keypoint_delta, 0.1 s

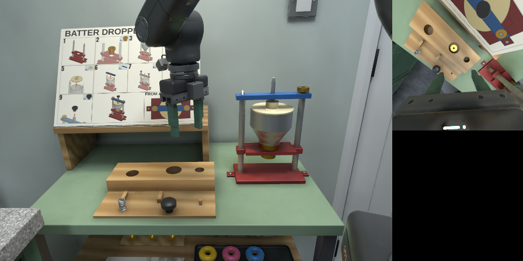R -30 217 583, 0 100 0, 71 0 71, 66. Camera 392, -1 36 93, 100 4 0

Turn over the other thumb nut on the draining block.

R473541495520499486482499515
